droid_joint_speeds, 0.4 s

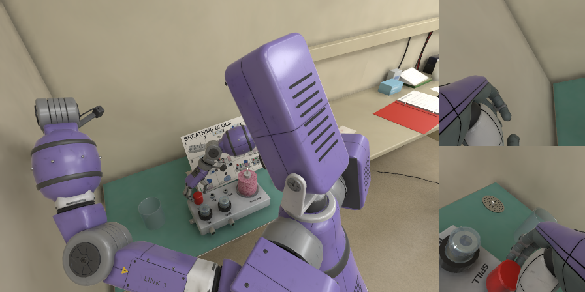R joints 83 50 -92 91 96 -42 -31, 481 -148 100, 0 -1 -100, 44 90 -1, 49, tips 15 15 124, 23 79 125, 7 79 125, -10 40 66. L joints 105 24 -46 66 51 -101 27, 598 176 485, 0 0 -100, -100 1 0, 12, tips 17 -28 106, 17 -66 108, 6 -43 74, -10 -41 66. Torso joints 530. Base. Camera -41 357 910, 48 -63 -61, -82 -56 -7

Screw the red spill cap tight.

[-0.11, -0.57, 0.40, -1.04, 0.58, -1.34, -2.12, 0.51, 0.000, 0.006, 0.000, -0.001, -0.006, 0.000, 0.000, -0.006, 0.000, 0.000, 0.000, 0.000, 0.00, 0.00, 0.00, 0.00, 0.00, 0.00, 0.00, 0.87, 0.000, 0.000, 0.000, 0.000, 0.000, 0.000, 0.000, 0.000, 0.000, 0.000, 0.000, 0.000, 0.001, 0.000, 0.000, 0.000]
